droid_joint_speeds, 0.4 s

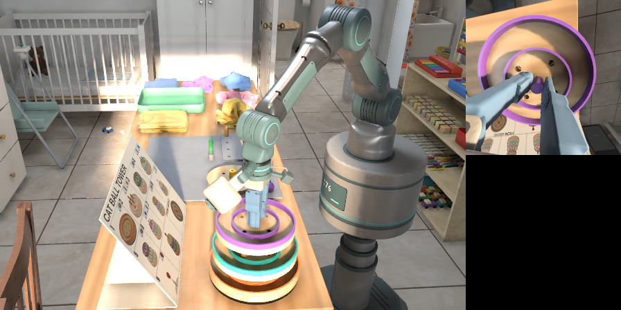R joints -27 39 83 0 57 71, 594 282 170, 1 0 -100, 70 72 1, 21. Torso joints 170. Base. Camera 977 1077 823, -33 -82 -47, -93 37 1

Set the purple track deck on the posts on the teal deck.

[0.00, 0.03, 0.02, 0.00, -0.04, -0.02, 0.88, 0.000, 0.000, 0.000, 0.000]
